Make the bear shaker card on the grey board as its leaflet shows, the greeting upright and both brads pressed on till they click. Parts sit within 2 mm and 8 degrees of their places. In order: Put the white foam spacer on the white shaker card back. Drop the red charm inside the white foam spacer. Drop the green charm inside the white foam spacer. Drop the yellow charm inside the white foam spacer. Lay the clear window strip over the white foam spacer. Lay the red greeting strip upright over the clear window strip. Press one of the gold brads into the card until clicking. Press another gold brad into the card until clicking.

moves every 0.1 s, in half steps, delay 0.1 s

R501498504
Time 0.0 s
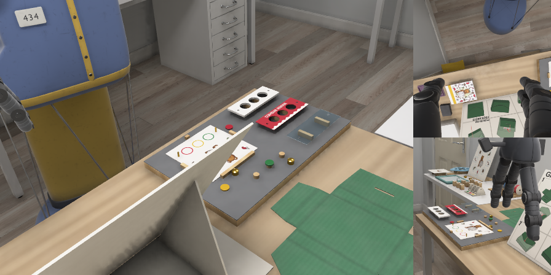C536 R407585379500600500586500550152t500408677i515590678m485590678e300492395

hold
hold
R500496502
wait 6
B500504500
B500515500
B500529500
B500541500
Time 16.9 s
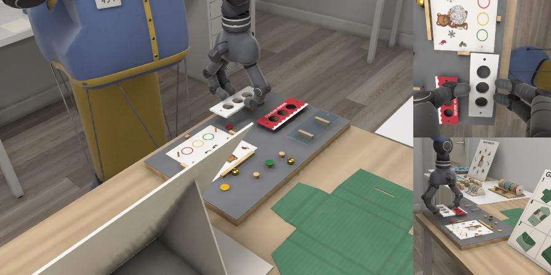C536 R509628460499600500429499570043t500467659i515533660m485532660e423482429

R424496422e409500469
R428498425500498500500e414502474
R435500432
R453506449
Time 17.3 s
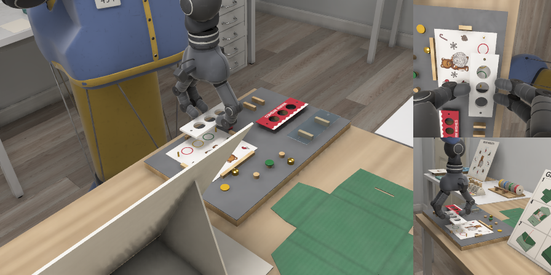C536 R494629443500600501428499569043t500467659i515533660m485532660e403482423

R470514469
R485518484
R495516497
R500508502
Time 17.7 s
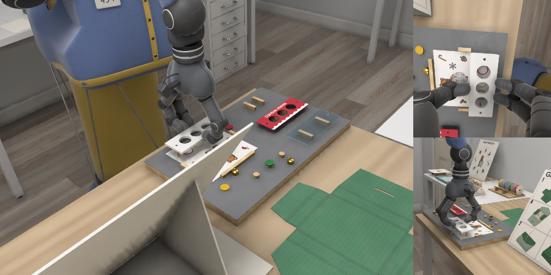C536 R489633439499600501428499569043t500467659i515533660m485532660e400485420

hold
hold
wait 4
R500500502
R502504502502498500500
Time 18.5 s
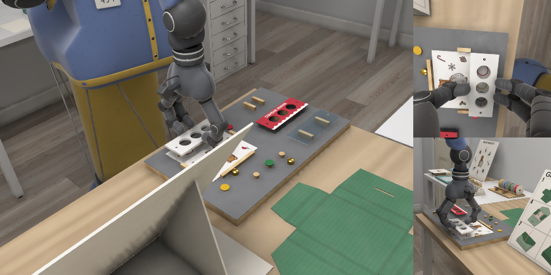C536 R489633439499600500428499569043t500467659i515533660m485532660e400485420

R504506501
R502506502
R500504502
R501504504e498518488
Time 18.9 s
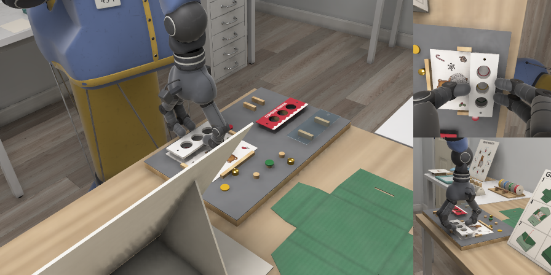C536 R490635438499600501427498569043t500467659i515533660m485532660e401486419

R501506504e497528482
R500508502e494532479
R500508502e497526482
R500508502
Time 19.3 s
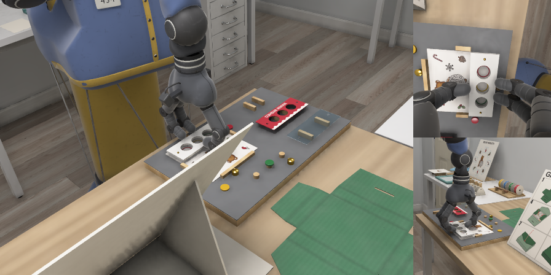C536 R490637438499600501427498569043t500467659i515533660m485533660e400491416

R500506502
R500504502
R500498502
hold
hold
